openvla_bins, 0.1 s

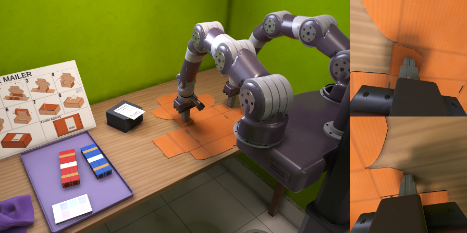R 271 -60 1481, -9 76 65, 84 -29 45, 0. L 46 8 1359, 1 70 71, 84 -40 38, 0. Base. Camera 790, 2 -83 -56

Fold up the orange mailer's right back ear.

128 124 124 124 125 132 0 128 128 128 128 128 128 14 128 128 128
